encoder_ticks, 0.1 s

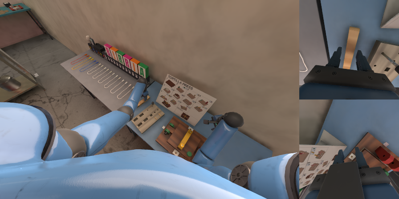R joints 29 -4 130 0 -112 46, 380 -382 197, 21 -12 -97, -95 -27 -17, 38. L joints -7 34 52 0 -86 148, 621 153 58, 0 0 -100, -63 -78 0, 46. Torso joints 808. Base. Camera 98 12 870, 53 8 -84, 16 -99 0
2377,2004,3525,2047,770,2569,38,1973,2431,2644,2049,1067,3729,46,808,0,0,2048

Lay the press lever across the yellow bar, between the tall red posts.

2377,2004,3525,2047,770,2570,38,1972,2430,2642,2049,1070,3730,46,808,0,0,2048
